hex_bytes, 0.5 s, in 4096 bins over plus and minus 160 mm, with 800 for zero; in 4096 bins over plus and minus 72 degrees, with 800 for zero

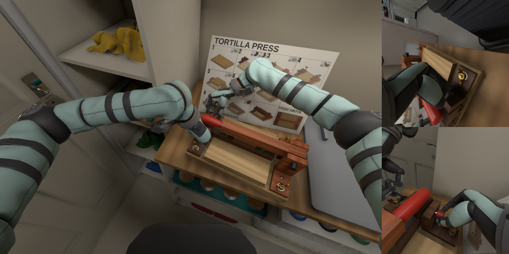R 77 421 385, -25 85 -47, -88 0 47, 4, tips 13 28 104, 14 50 105, 6 38 53. L 29 418 283, 3 86 50, -78 -30 55, 0, tips 17 -37 68, 14 -40 105, 5 -37 62. Base. Camera 505, 0 79 61, 100 0 0

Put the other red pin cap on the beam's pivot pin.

84D7F08337A680487FFFF8218A476E82F76976E8008007EE7CF80D812800800800FFF800800800800800800800800800800800800
